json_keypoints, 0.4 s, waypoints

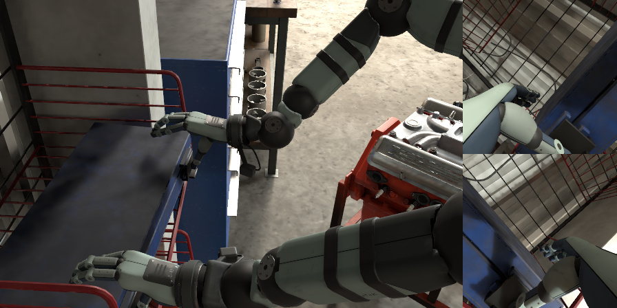R 717 -262 78, 70 -8 -71, 71 -8 70, 81, tips 13 -13 103, 18 89 104, 3 90 105, -11 90 102. L 756 74 76, 70 -8 -71, -71 8 -70, 81, tips 12 14 102, 18 -89 104, 3 -90 105, -11 -90 102. Camera 572 487 619, 4 -81 -59, -100 -5 1
{"right": {"points": [633.1, -252.2, 164.0, 680.8, -258.0, 43.1, 752.2, -266.1, 113.5], "thumb": [12.7, -12.6, 102.5], "index": [17.8, 89.0, 104.3], "middle": [3.3, 89.6, 105.3], "ring": [-10.6, 89.9, 102.2]}, "left": {"points": [671.8, 83.5, 161.7, 719.9, 78.3, 40.9, 791.1, 70.1, 111.5], "thumb": [12.4, 13.6, 102.1], "index": [17.8, -89.0, 104.3], "middle": [3.4, -89.5, 105.3], "ring": [-10.6, -90.1, 102.1]}}

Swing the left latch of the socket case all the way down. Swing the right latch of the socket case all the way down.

{"right": {"points": [625.7, -250.7, 166.0, 673.7, -256.5, 45.2, 744.9, -264.6, 115.8], "thumb": [12.3, -7.5, 103.5]}, "left": {"points": [665.2, 83.6, 164.0, 713.7, 79.3, 43.4, 784.7, 70.8, 114.1], "thumb": [13.4, 6.4, 104.1]}}
